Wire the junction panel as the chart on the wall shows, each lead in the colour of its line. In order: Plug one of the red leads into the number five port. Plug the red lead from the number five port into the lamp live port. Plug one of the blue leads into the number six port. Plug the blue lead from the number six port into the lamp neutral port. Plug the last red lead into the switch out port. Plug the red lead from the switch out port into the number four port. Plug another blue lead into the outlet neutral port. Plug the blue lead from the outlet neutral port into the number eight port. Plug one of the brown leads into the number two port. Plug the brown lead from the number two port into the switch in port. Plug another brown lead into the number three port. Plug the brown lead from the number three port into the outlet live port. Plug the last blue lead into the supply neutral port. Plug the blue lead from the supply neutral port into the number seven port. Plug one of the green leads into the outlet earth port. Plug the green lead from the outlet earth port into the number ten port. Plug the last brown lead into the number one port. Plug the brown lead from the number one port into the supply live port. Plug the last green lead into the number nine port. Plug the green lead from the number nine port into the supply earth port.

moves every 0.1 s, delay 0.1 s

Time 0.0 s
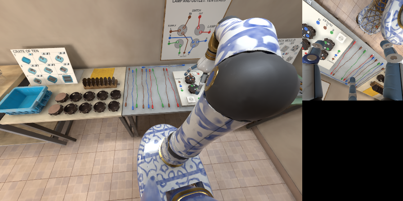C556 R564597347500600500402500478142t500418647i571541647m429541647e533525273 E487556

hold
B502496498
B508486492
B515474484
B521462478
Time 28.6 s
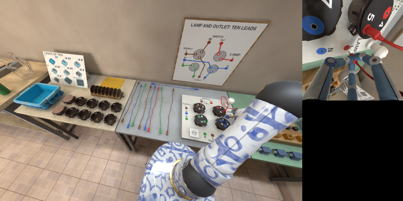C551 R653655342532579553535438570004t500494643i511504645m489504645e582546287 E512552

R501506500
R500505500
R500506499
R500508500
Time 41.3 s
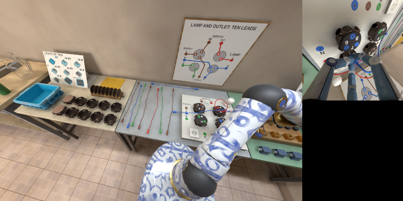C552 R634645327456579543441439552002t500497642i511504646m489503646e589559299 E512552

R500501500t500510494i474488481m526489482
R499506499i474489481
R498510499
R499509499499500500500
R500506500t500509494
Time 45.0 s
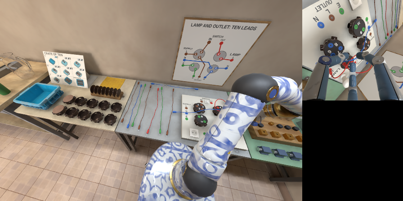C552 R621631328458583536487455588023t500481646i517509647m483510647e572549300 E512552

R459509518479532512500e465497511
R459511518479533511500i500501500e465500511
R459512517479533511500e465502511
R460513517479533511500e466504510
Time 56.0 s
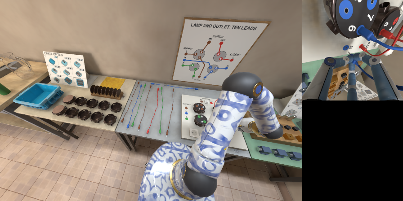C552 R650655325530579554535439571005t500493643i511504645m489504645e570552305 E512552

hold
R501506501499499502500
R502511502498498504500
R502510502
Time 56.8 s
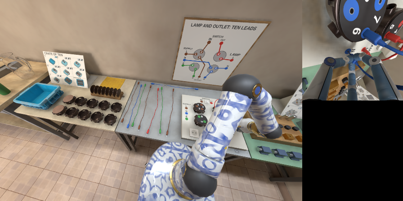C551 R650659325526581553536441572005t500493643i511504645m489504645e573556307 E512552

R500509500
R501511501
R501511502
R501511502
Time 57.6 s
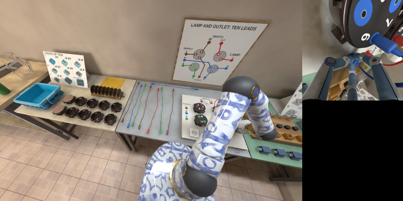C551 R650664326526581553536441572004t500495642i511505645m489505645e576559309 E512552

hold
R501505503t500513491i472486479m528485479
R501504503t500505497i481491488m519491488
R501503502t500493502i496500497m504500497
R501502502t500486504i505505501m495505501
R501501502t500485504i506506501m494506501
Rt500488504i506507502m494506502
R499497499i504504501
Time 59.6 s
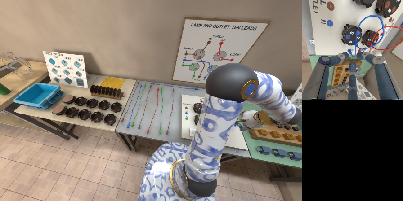C551 R627632317518592534539462584024t500480647i517510646m483510647e542537292 E512552

R436509509483499507500e446519515
R436511508483499507500e449522513
R438513508484499508500e454523509
R438513508484499508500e459523505
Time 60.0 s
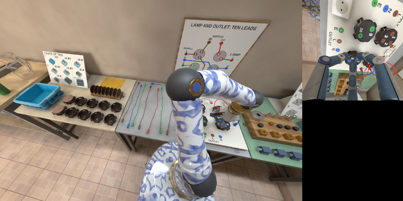C552 R599636319509599511540486590024t500480647i517510646m483510647e519544297 E512552

R437513508484499508500e463522502
R437514508484499508500e467521500
R438514508484498508500e472520500
R437513508484498508500e475519499
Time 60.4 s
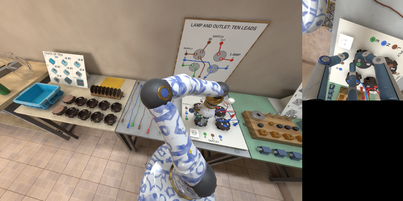C552 R572641322499599488540511591024t500480647i517510646m483510647e502554298 E512552

R437513508484499508500e479518500
R437514508484500508500e483518502
R437515508484499509500e486519504
R437515508484499509500e489519506
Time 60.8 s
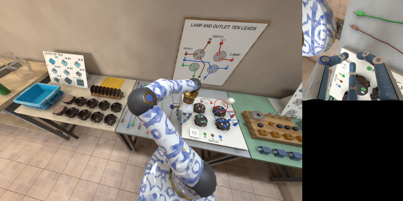C551 R545647325490593465536536586024t500480647i517510646m483510647e491562298 E512552

R437514508484500509500e490520507
R437515507484500509500e495517509
R439517507485500508500e506506511
R445518506491500506500e507500508
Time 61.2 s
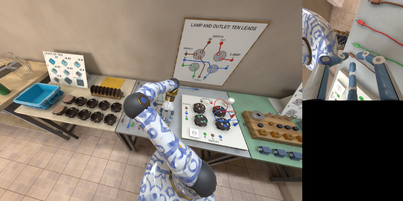C552 R518653327481580444529559575024t500480647i517510646m483510647e487571301 E512552

R454518505
R470518503
R485517502500501501500
R495511501
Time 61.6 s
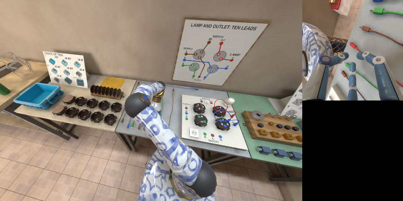C551 R499660329478574437526567570024t500480647i517510646m483510647e487573302 E512552

R498505500
hold
hold
R500500500
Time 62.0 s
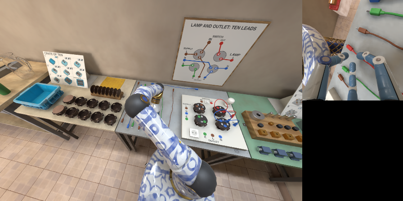C551 R498663329477574437526567570024t500480647i517510646m483510647e487575303 E512552

hold
R499501497
R495506483500499500500
R490512469500498500500e486497481
R490515472
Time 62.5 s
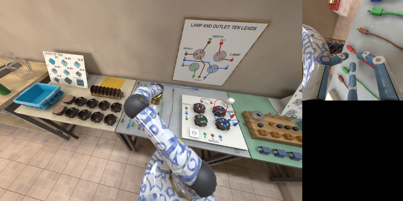C552 R497665326477574437525567570024t500480647i517510646m483510647e485574301 E512552

R494516482
R498512492
R499508496
hold
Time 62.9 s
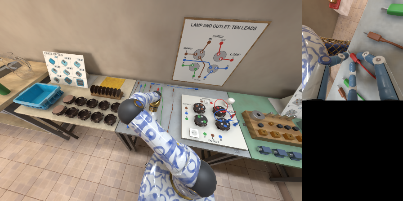C552 R494671317478574437525567570024t500480647i517510646m483510647e481575297 E512552

hold
Ri501502501m499502501
hold
Rt500503500i499501501m502500501
R500502500t500505500i497499501m504499500
Rt500505500i496499501m504499500
R500502500t500505500i496499501m505499500
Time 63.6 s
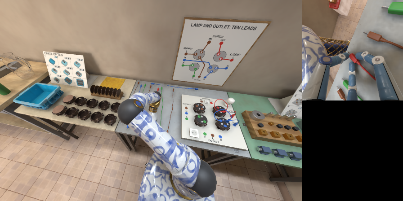C551 R494671317478574437525567570018t500482647i516507646m485507646e481575297 E512552

Rt500505500i496500500m504499500
Rt500502499i496500499m503500499
Rt500509495i486495493m513495493
R500500500t500516489i477490484m523489484
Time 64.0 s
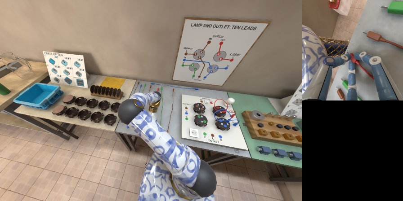C552 R494672317478574437525567570011t500488647i513505647m487505647e481575298 E512552

R500498500t500520487i471486478m529486478
R500497500i470486476m530486476
R500495500t500515491m530487476
R500491500t500513492i470487476
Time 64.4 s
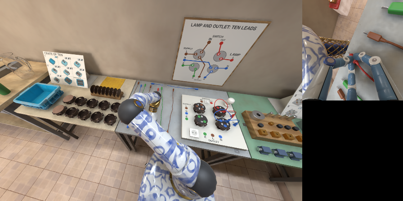C551 R494671317478574437525567570003t500495642i511503645m489503645e481575297 E512552

R501486501t500512493i469487476m530487476
R502477507503499501500m531487476e503487493
R503468515507498501500
R506460524514497501500
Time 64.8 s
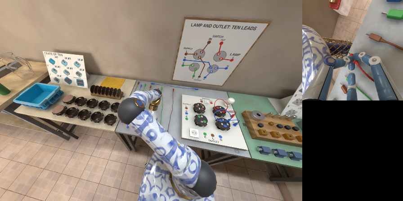C552 R494665319478575438524566571003t500495642i511503645m489503645e483571295 E512552

R508455532521496502500t500511493i469488475m531488475e513465477
R509452538525495502500e514465474
R509451540526494501500e515468474
R510450542527494501500e516471475
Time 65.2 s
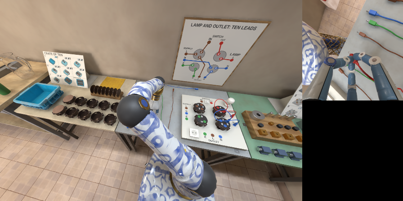C551 R497647333479589460518543588003t500495642i511503645m489503645e488557286 E512552

R510451542527493500500i468489475m532489475e515476476
R510452542527493498500e514480478
R509453542527493498500e512483479
R510452542528493497500t500510494i467489474m533489474e511486481
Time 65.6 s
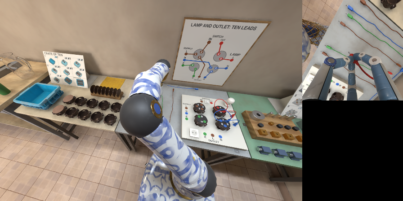C551 R501626352481598497509505599003t500496642i511503645m489503645e494546277 E512552

R510452542528494496500e510488484
R512453542528494496500e509490487
R516454541526494495500t500509495i467489473m533489473
R528459535522494492500
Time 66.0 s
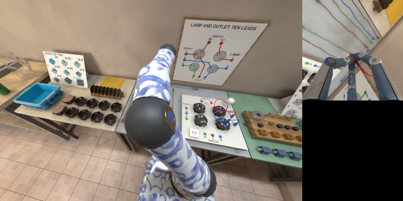C551 R506605371484593534498465594003t500496642i511503645m489504645e499541270 E512552

R542467528517493488500
R554479517510493485500
R562489507506493483500t500508496i466489472m534489472e515494506
R565495501504493483500e515495505
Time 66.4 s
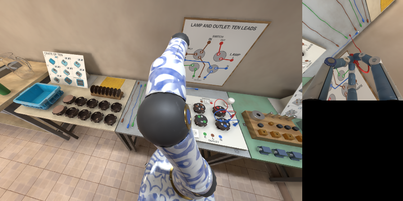C551 R523590384494584555481445582003t500496642i511503645m489504645e506537271 E512552

R566497499503493482500e516495505
R566498499502494482500e517495506
R565498498501494482500t500507496m534490472e518495507
R566502498501494482500e519495508
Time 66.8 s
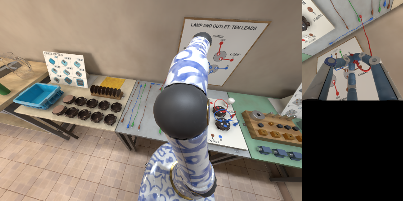C551 R552588384508580559459449576003t500495642i511503645m489504645e513534273 E512552

R565508498500494483500e522496510
R562519497497492490500e532497516
R559529495495489499500t500506497i466490473m534490473e539501525
R553538494493487507500e539508536
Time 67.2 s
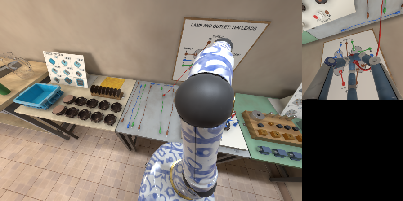C551 R580591383518578560442460570003t500495642i511503645m489504645e525533278 E512552

R547545494492486511500e541517546
R545550495493486514500e547526551
R545551495493485515500t500505497m534490472e555535550
R545552494494484515500e563543546
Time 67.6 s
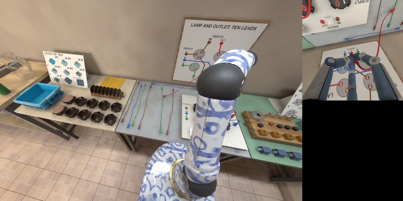C552 R601610381496585553434458562003t500495642i511503645m489504645e543539296 E512552

R545553494495485516500e570552538
R545555495496485517500t500504498i465491472m534491472e577563529
R542555495497486517500m534491473e579571516
R534554494499490513500t500504499e564566506
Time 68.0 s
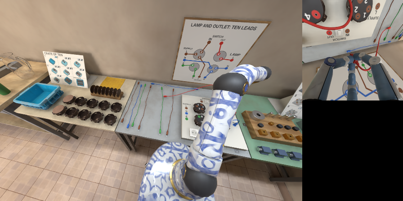C552 R619631378466585541432448551003t500495642i511503645m489504645e572561312 E512552

R524549495500495507500t500503499
R513538497501498503500
R505526499
R501515500
